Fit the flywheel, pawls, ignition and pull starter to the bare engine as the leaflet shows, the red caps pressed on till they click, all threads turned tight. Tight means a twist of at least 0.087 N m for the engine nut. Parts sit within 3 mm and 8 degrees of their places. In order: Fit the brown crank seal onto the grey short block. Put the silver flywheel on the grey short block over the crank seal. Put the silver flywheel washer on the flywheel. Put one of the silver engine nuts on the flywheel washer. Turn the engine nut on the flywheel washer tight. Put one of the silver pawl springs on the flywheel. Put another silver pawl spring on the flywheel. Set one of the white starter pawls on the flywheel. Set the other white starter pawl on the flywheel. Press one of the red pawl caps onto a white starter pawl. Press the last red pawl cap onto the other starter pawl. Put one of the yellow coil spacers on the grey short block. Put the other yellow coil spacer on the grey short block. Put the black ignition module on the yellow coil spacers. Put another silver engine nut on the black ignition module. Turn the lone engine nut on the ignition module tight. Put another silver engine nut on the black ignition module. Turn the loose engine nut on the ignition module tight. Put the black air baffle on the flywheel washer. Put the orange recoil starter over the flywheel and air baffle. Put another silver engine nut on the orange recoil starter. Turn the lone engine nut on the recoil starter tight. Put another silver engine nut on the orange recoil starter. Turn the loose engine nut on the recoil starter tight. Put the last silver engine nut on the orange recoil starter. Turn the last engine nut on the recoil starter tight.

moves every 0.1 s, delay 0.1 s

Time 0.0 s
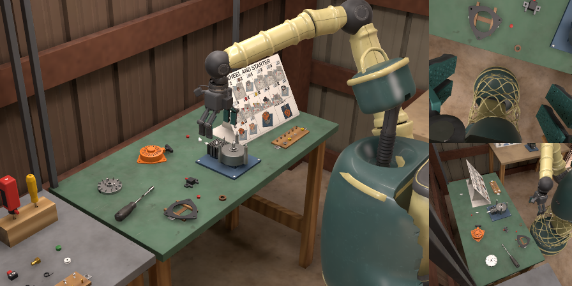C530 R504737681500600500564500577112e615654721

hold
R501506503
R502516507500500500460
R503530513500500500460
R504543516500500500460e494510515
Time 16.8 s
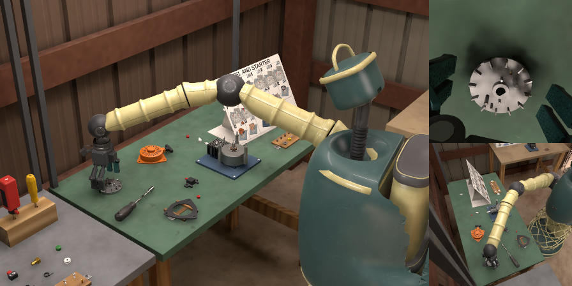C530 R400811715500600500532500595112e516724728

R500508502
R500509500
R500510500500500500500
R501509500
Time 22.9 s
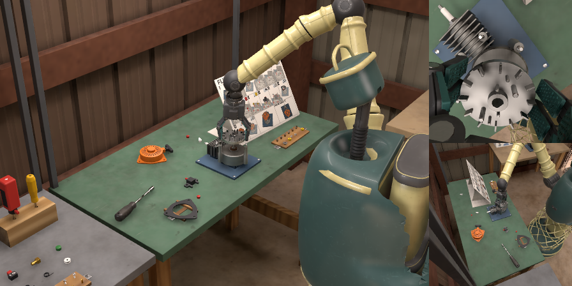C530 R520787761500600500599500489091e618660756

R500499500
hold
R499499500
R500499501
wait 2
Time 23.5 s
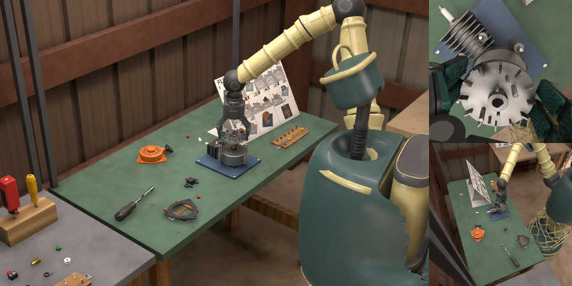C530 R520787761500600500599500489091e618660756

R500499499
hold
R500500499
R501501500499499501500
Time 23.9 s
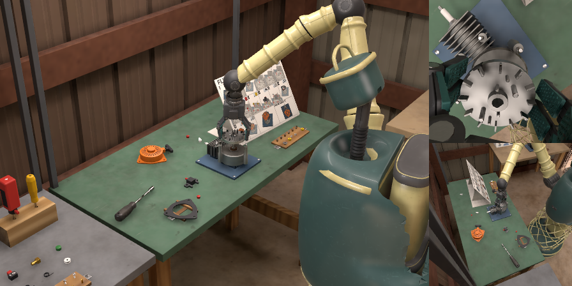C530 R520787761500600500599500489091e618660756

R501502500
R501503500
R500503499
R500502499
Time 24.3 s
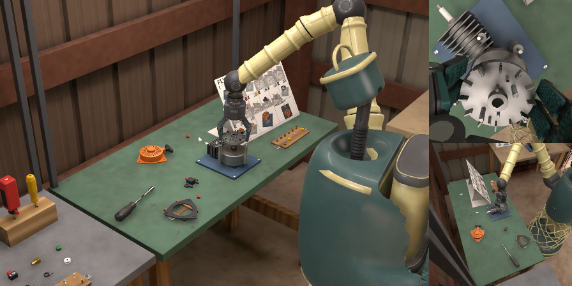C530 R520789761499600499599501490091e618660757

R500502500
R500503500
R500504499
R500504499
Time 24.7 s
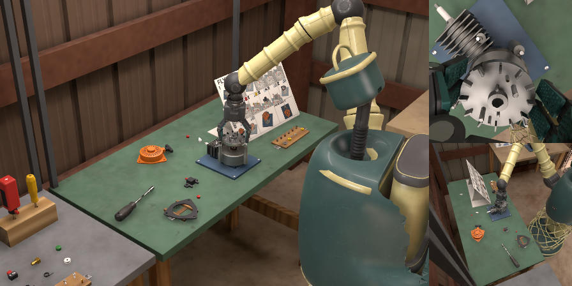C530 R520790761499600499599500490091e617661758

R500504499
R500504499
R500505499
R500504500
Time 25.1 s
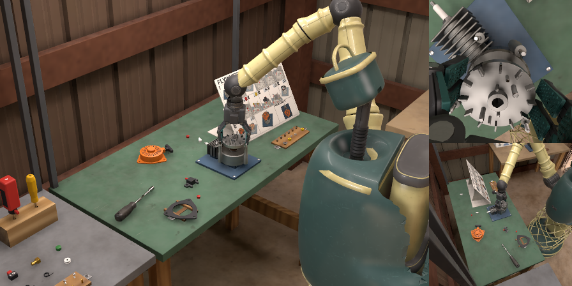C530 R520793761499600499599500490091e616661758

R500498499
hold
hold
hold
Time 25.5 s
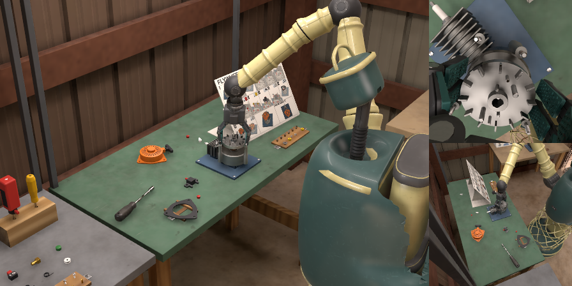C530 R520793761499600499599500490091e615661758

hold
hold
R499498499
R499496499
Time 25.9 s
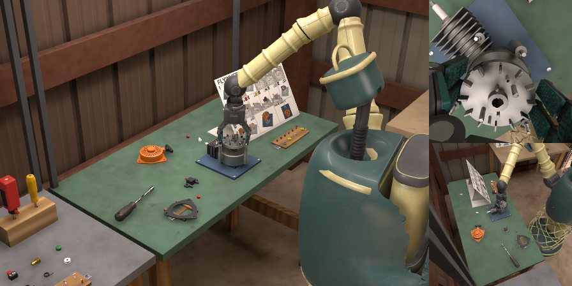C530 R520793761499600499599500490091e615661758

R500492500
R501489501500501500500
R501491500
hold
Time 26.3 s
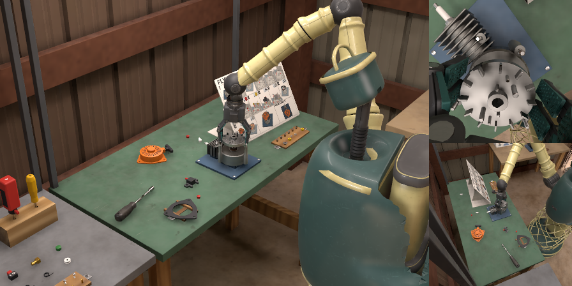C530 R520790761499600499599500489091e617660757

hold
hold
hold
hold
hold
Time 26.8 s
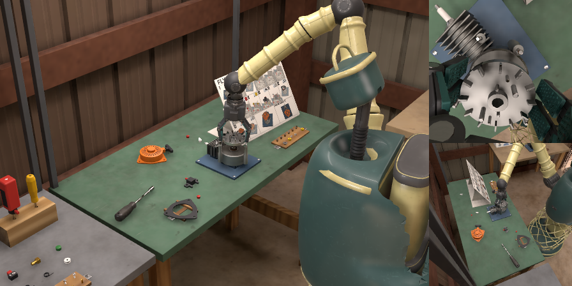C530 R520789761500600499599500489091e617660756

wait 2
R500499499
hold
R500500499
hold
R500501500
R500503500
R500504499
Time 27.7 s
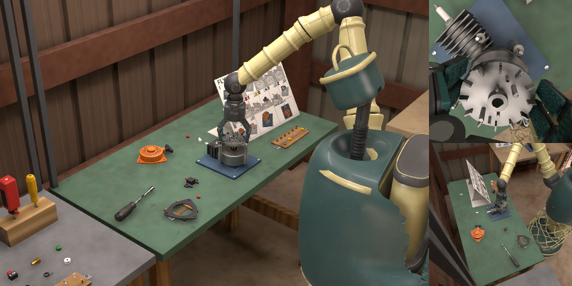C530 R520790761500600499599500489091e617660756

R500504499
R500504500
R500504500
R500504499e498504504
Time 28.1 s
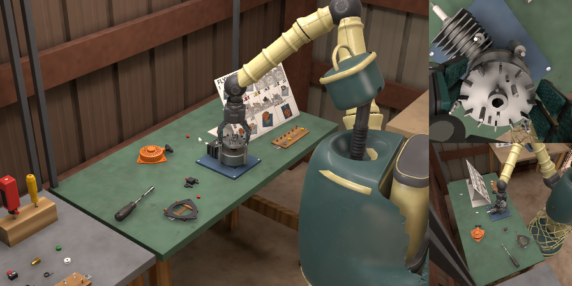C530 R520793761499600499599500489091e615660757

R500504499
R500505499
R500504499
R500504499
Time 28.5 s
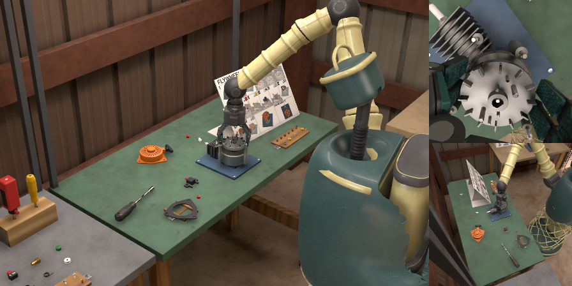C530 R520795761500600499599500489091e614661758

R500504499
R500504499
R500504499
R500503499
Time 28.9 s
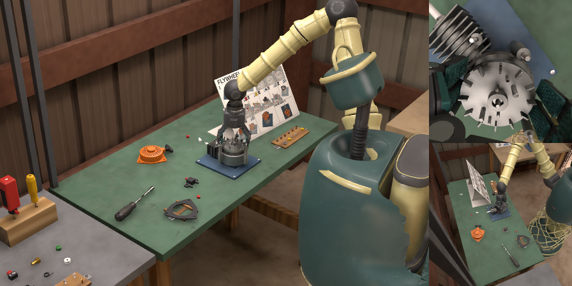C530 R520797761500600499599500489091e612662758

hold
hold
R500499499
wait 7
R500500499500500500510
R500500499500500500508
R500501499
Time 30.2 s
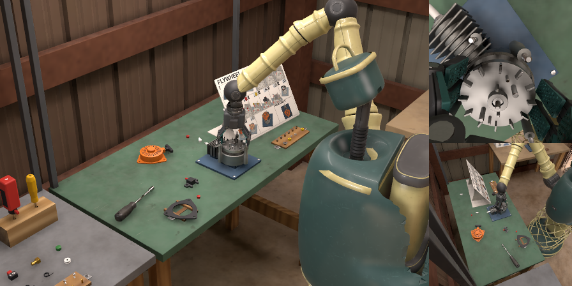C530 R520798761500600499599500489092e612662758

hold
hold
hold
R500496500
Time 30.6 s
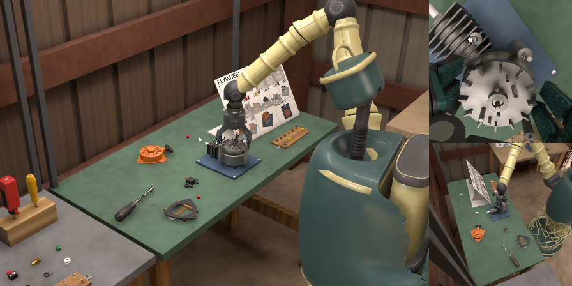C530 R520798761500600499599500489100e612662758

R500486500
R500473500
R500457499e525492493
R500446499e530491491
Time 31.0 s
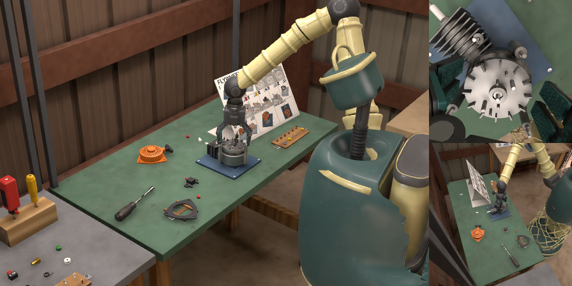C530 R520792761499600499599501489100e615660756

R500442500e528490489
R499446500500500499500e523491489
R499459499e515494491
R499478499
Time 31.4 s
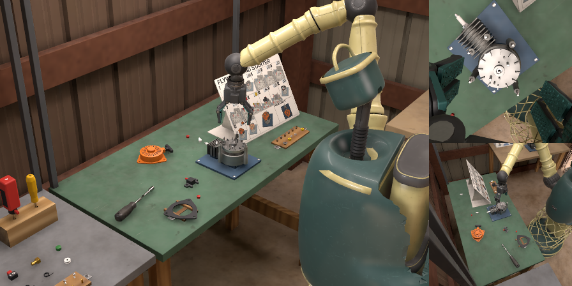C530 R520768761499600500599501489100e628656752

R500506500
R500527500
R500530500e487505507
R500522499e491504507
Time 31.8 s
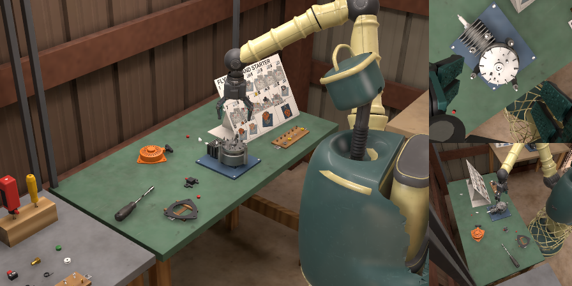C530 R520768761500600499599500489100e627656751

R500510499e496502503
R500502499e499501500
hold
R500500500
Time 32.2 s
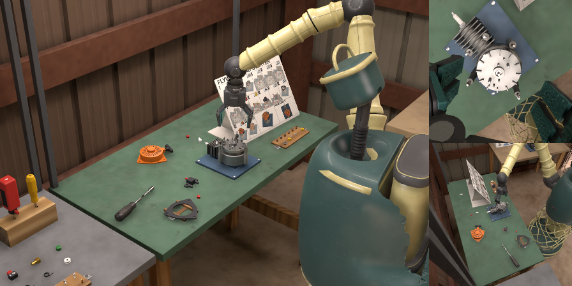C530 R520774761500600499599500489100e625657753

hold
hold
B496500494
B486500479
R503498499 B474501465
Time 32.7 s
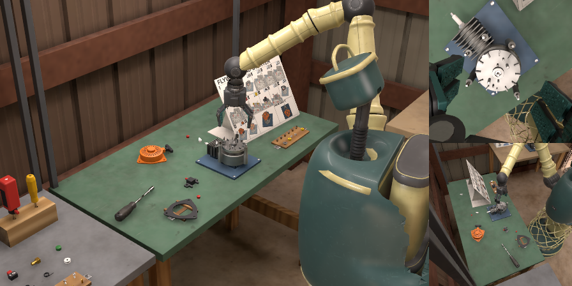C530 R522775762500600499599500488100e627657753

R505497499 B466501458
B464501458
B468500463
B478500475
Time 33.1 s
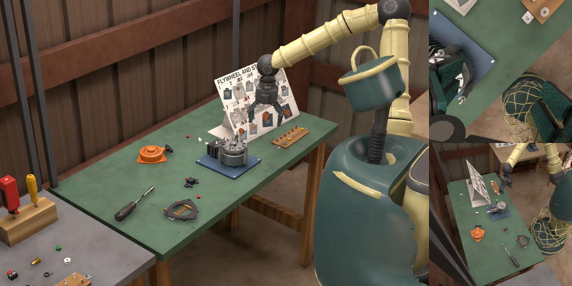C530 R555774767500600499597500474100e657657743

hold
R496501500
hold
hold
